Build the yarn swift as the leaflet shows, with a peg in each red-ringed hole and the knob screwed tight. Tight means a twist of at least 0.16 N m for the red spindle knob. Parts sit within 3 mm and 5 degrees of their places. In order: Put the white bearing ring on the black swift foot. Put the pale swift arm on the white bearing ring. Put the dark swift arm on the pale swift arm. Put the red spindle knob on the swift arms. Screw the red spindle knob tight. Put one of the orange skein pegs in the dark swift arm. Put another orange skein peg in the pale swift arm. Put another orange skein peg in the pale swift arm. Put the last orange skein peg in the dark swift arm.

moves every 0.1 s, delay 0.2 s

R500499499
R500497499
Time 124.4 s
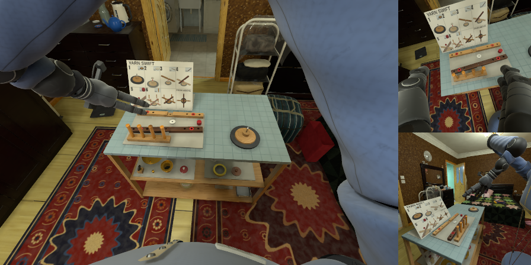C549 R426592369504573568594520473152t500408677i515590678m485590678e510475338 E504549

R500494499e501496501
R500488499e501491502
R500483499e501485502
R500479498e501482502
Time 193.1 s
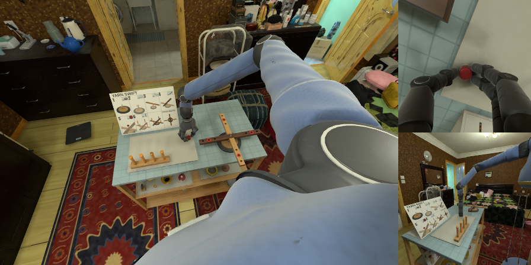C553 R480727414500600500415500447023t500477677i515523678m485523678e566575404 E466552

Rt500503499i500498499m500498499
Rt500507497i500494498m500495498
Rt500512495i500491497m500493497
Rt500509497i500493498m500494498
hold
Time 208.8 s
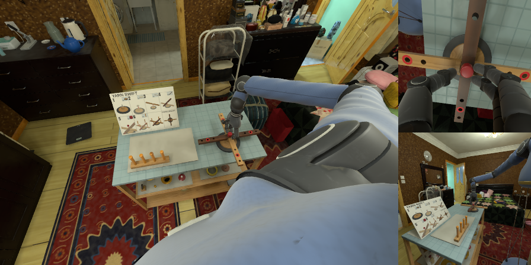C553 R550709407500600498455502589037t500469676i515530678m485528678e641595359 E466552

R501498500499451501500i500498501
R501499499499451501500
R500498500500450501500
R500498499500452501500
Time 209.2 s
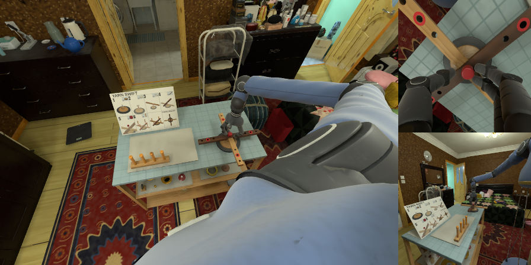C553 R550709407501600498408502539038t500469677i515530678m485529678e641593360 E466552

R500498499499451501500
R499498499499451502500
R499498500499451502500
R499498499500451501500
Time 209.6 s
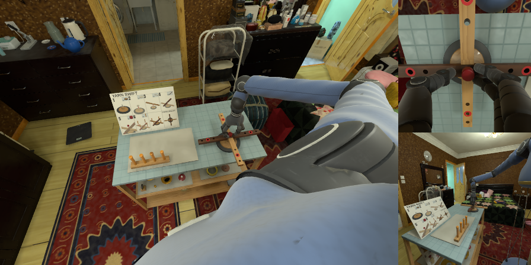C553 R550709408501600498405500470038t500469677i515530678m485529678e641592361 E466552

R499498499500451501500
R499498499500451501500
R499498499499452501500
R499499499499451501500
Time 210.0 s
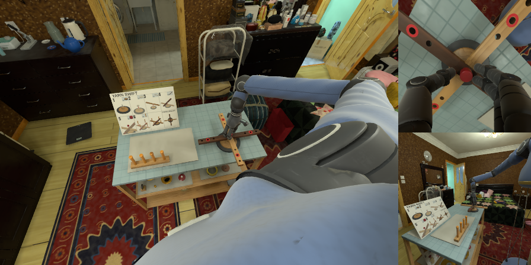C553 R550709408501600498448499415038t500469677i515530678m485529678e640590362 E466552

R499498499499450502500
R500498499500451502500
R500498498500452501500
R499498498500451501500
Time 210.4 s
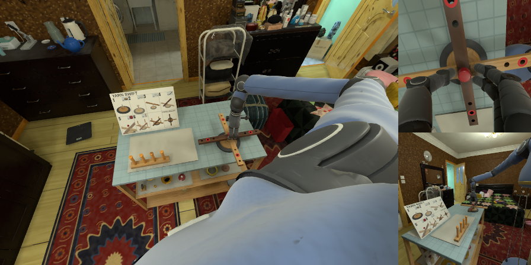C553 R550709408500600498525498403038t500469677i515530678m485529678e640589362 E466552

R498498499500451501500
R499498499499451501500
R500499498499451501500
R500498498499451502500
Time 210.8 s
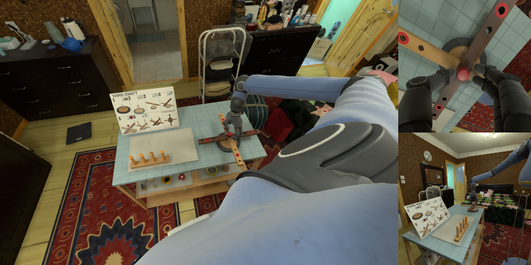C553 R549709408501600498576498435038t500469677i515530678m485529678e640589363 E466552

R500498499500451502500
R500498498500451502500
R500498498500450501500
R500498498499452501500
